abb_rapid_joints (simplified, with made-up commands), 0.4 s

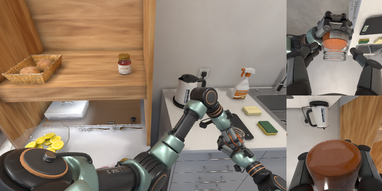R joints 40 -13 35 91 -53 162, 696 109 209, 46 89 1, -89 46 0, 0, tips 0 -9 134, 12 7 135, -12 8 135. L joints 39 -5 81 31 -93 -137, 671 72 264, 35 -57 -74, 85 52 0, 82, tips 0 50 145, 12 -49 147, -12 -49 147. Torso joints 886. Camera 120 61 763, 59 55 -59, 68 -73 0
T_ROB_R: MoveAbsJ [40.1,-13.3,34.7,91.1,-53.2,161.6], v10, fine, tool0;
T_ROB_R: g_MoveTo 0.0;
T_ROB_R: Set_thumb [0.0,-9.4,133.6];
T_ROB_R: Set_index [11.5,7.4,134.9];
T_ROB_R: Set_middle [-11.5,7.8,134.9];
T_ROB_L: MoveAbsJ [39.4,-4.6,80.8,30.6,-93.5,-137.0], v10, fine, tool0;
T_ROB_L: g_MoveTo 81.7;
T_ROB_L: Set_thumb [0.0,50.2,145.2];
T_ROB_L: Set_index [11.5,-48.5,146.7];
T_ROB_L: Set_middle [-11.5,-48.6,146.6];
Set_torso [885.6];

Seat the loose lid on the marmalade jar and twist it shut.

T_ROB_R: MoveAbsJ [39.8,-13.4,35.5,90.2,-53.1,162.5], v10, fine, tool0;
T_ROB_R: Set_thumb [0.0,8.3,122.7];
T_ROB_R: Set_index [11.5,-1.6,131.6];
T_ROB_R: Set_middle [-11.5,-1.2,131.6];
T_ROB_L: MoveAbsJ [52.0,-10.8,71.2,11.1,-108.6,-135.9], v200, fine, tool0;
T_ROB_L: g_MoveTo 82.0;
T_ROB_L: Set_index [11.5,-48.9,146.7];
T_ROB_L: Set_middle [-11.5,-48.7,146.5];
